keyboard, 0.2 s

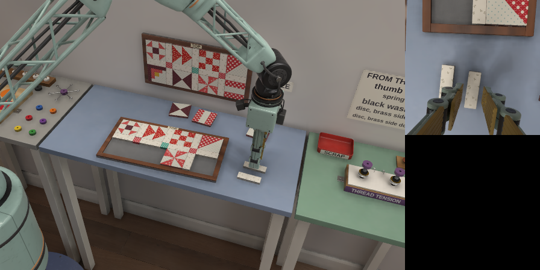R 208 918 922, 0 100 0, 34 0 94, 37. Base. Camera 972, 2 67 74, 100 -3 0

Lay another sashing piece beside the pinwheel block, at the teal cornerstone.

> f14
